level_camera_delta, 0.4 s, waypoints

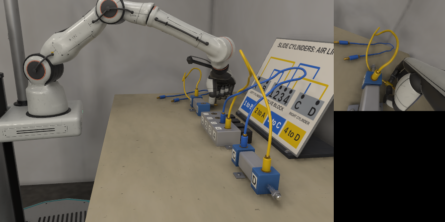R 196 335 1200, -8 100 2, 33 1 94, 0, tips 24 53 153, 26 82 155, 9 63 90, -14 59 81, -31 59 73. Base. Camera 332, 0 28 96, 100 0 0

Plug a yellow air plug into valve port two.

R504498502500498499501t502518491i503482490m500501500r500503499l501500499 B500500500
